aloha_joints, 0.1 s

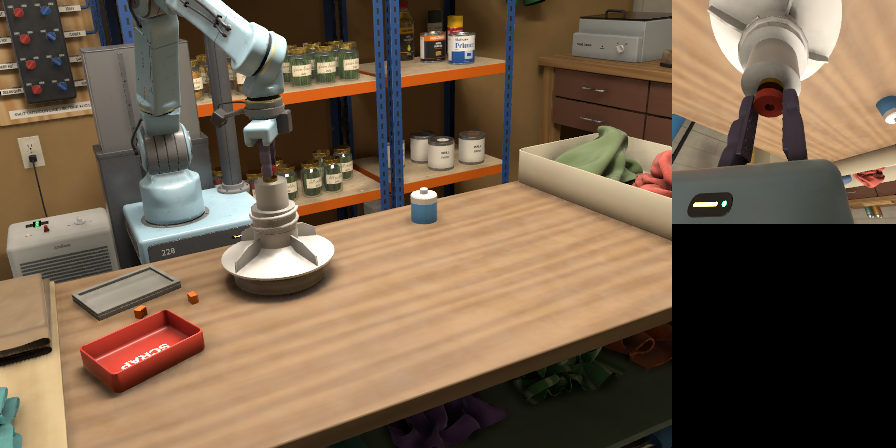R joints 4 23 22 96 -30 74 -58, 540 109 213, 0 0 -100, -85 52 0, 25. Torso joints 449. Base. Camera 1591 -224 521, -86 37 -37, 42 91 -6
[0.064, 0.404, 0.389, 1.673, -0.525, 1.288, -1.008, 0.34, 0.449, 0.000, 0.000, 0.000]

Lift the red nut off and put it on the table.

[0.142, 0.405, 0.480, 1.691, -0.564, 1.286, -1.434, 0.20, 0.449, 0.000, 0.000, 0.000]
